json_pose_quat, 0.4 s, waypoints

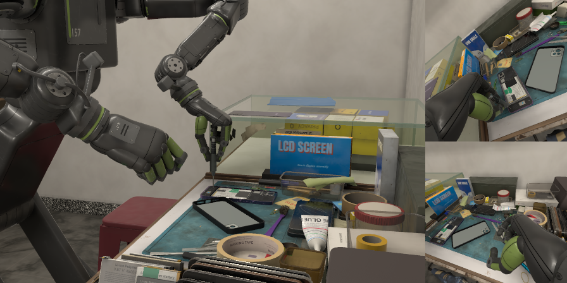R 370 -243 135, 0 65 -76, 100 0 0, 16, tips 17 25 107, 17 69 108, 6 44 74, -10 40 66, -21 39 59. L 372 67 87, 3 -7 -100, -100 -8 -2, 2, tips 17 -34 124, 16 -56 126, 6 -45 62, -10 -44 56, -20 -38 54. Base. Camera 690 -953 349, -29 93 -21, 95 30 -1
{"right": {"position": [0.370, -0.243, 0.135], "rotation": [0.242, -0.664, -0.664, -0.244], "gripper": 0.016, "thumb": [0.017, 0.025, 0.107], "index": [0.017, 0.069, 0.108], "middle": [0.006, 0.044, 0.074], "ring": [-0.010, 0.040, 0.066], "little": [-0.021, 0.039, 0.059]}, "left": {"position": [0.372, 0.067, 0.087], "rotation": [0.015, 0.735, -0.677, 0.034], "gripper": 0.002, "thumb": [0.017, -0.034, 0.124], "index": [0.016, -0.056, 0.126], "middle": [0.006, -0.045, 0.062], "ring": [-0.010, -0.044, 0.056], "little": [-0.020, -0.038, 0.054]}, "base": [0.000, 0.000, 0.000]}

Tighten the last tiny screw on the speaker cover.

{"right": {"position": [0.370, -0.243, 0.136], "rotation": [0.244, -0.666, -0.662, -0.241], "middle": [0.006, 0.045, 0.073], "little": [-0.021, 0.040, 0.059]}, "left": {"position": [0.372, 0.067, 0.095], "rotation": [0.015, 0.737, -0.675, 0.034], "gripper": 0.000, "thumb": [0.018, -0.052, 0.118], "index": [0.020, -0.036, 0.118], "ring": [-0.010, -0.044, 0.055], "little": [-0.020, -0.038, 0.055]}}
